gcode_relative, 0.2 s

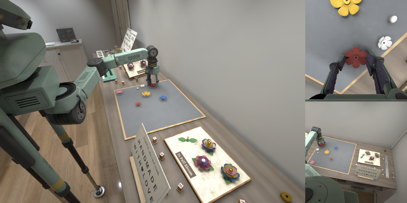R 743 316 888, 0 0 -100, -60 80 0, 55. Base. Camera 397 -567 1406, 29 76 -58, 92 -38 -4

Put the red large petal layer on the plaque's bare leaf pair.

G91 G1 X0.0 Y0.0 Z2.5 A0.0 B0.0 C0.0 S55.2
